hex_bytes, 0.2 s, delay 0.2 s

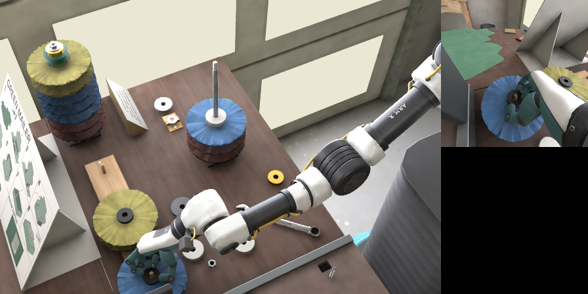R -158 1191 508, -12 87 -48, -98 -2 21, 20, tips 18 22 107, 17 71 108, 6 44 67, -10 40 59, -21 40 54. Base. Camera 1242, 0 81 59, 100 0 0

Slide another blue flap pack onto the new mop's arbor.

8AE80E6C07FF8027DEF0A7FE7B381C7F384C82780080D7F88018087EF800800800800800800
